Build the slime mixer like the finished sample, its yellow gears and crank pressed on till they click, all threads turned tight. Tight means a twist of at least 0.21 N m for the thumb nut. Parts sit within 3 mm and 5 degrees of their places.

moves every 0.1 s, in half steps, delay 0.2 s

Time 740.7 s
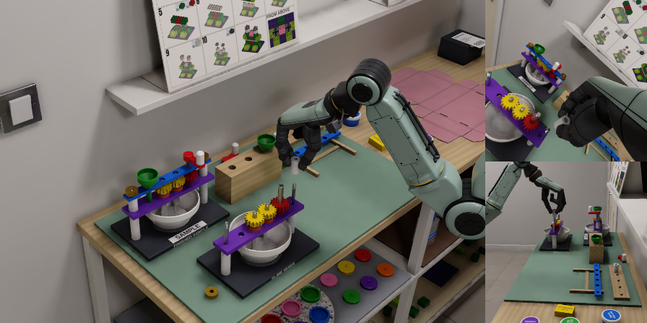C535 R533698534498600503420497560010t520539648i530570650m508568649r487552568e620702502

Rt501507498i500496498m500498499
hold
hold
R504508500497500499500i499496499
R507514500494500502500
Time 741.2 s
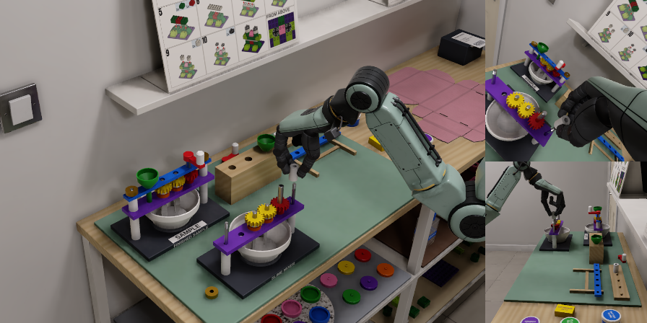C535 R533699533498600502420497559010t520539648i531570649m508568649r487552568e621702502

R504516500
R500514500
R500514500
R500512500
hold
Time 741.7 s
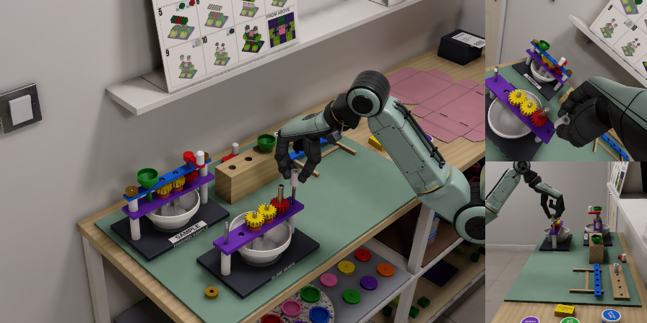C535 R533703533498600499420499559010t520540648i531570650m508568649r487552568e624703501

hold
hold
hold
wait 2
R503500501
hold
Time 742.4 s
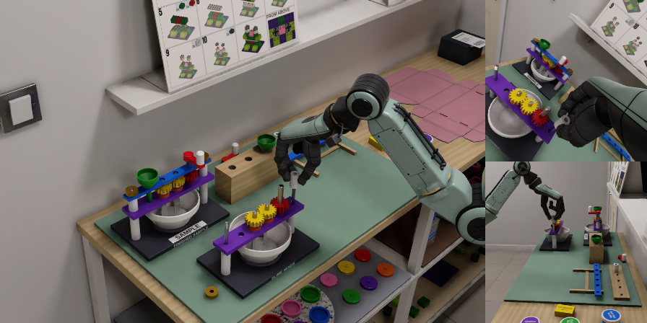C535 R533704533497600499420498559010t520540648i531570650m508568649r487552568e625703501

hold
hold
R500522500
R500544500
R500550500t502507498i499494498m500497499
R500544500
